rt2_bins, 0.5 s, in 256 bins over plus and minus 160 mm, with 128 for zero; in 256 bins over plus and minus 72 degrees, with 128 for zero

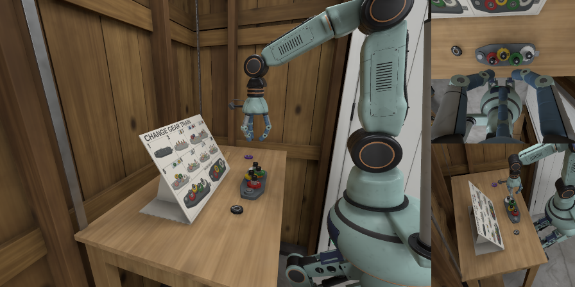R 329 -34 204, 0 1 -100, -53 -85 0, 35, tips 0 -26 147, 22 13 147, -22 13 146. Base. Camera 215 714 404, 33 -90 -29, -94 -33 -2

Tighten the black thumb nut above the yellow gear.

1 128 128 128 128 128 128 192 128 128 128 128 128 128 128 128 128 128 128 128
